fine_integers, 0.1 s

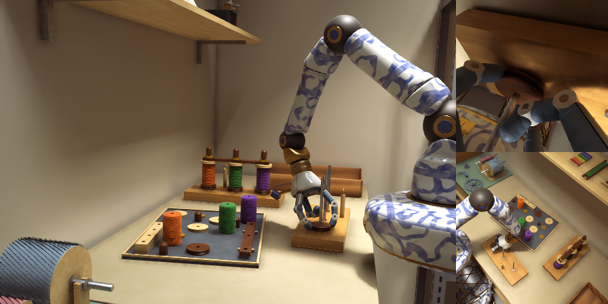R 342 -99 821, -37 37 -85, -51 -85 -14, 49, tips 0 -42 140, -18 -10 99, -28 19 147. Base. Camera 258 1121 1189, 27 -95 -14, -96 -27 2
34234,-9945,82136,-26983,7010,6815,4860,0,-4220,14023,-1789,-1015,9884,-2827,1910,14704,0,0,0

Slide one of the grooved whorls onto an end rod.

34247,-9943,82034,-27003,7012,6772,3379,0,-3792,13925,-1804,-1022,9926,-2374,1261,14523,15,-5,2
